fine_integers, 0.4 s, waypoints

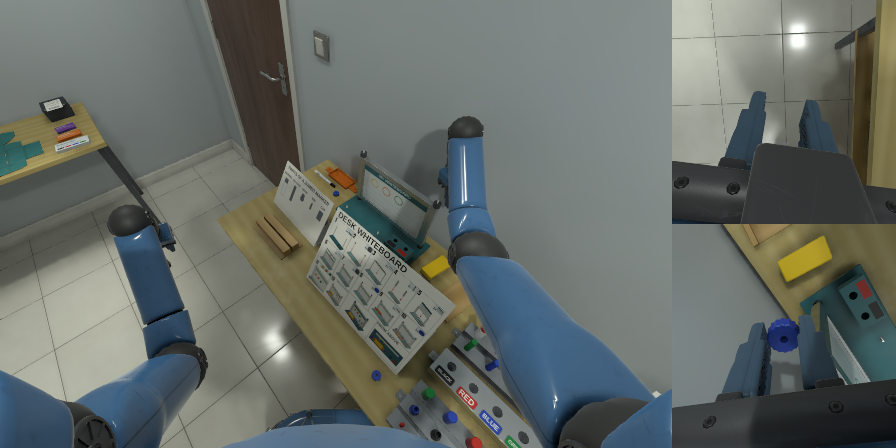R 672 -348 304, -11 -18 -98, -25 96 -15, 27. L 554 488 240, 30 24 -92, 47 -88 -7, 32. Base. Head 0 52. Camera 106 0 918, 62 0 -78, 0 -100 0
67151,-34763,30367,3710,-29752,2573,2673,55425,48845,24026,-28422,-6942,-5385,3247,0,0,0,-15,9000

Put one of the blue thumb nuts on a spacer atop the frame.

70429,-33162,32561,2025,-30864,1188,1762,55422,48834,24035,-28424,-6942,-5384,3247,-9,1,0,-4,9016
